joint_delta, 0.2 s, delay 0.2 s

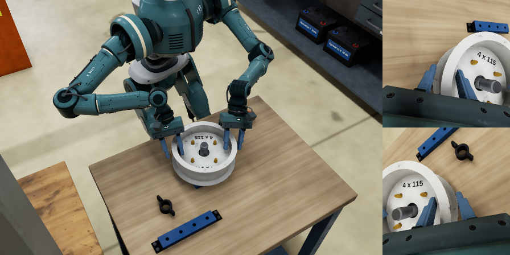R joints 35 74 -44 135 -136 82 91, 417 -318 113, 53 -13 -84, -52 -83 -20, 42. L joints 64 1 -67 79 -131 72 40, 528 -140 107, 35 -43 -83, -52 -83 21, 42. Torso joints 369. Base. Camera 1050 -805 1137, -50 44 -75, 66 75 0

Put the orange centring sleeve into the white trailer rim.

R511508511520520517504500 L500502501503501502500500
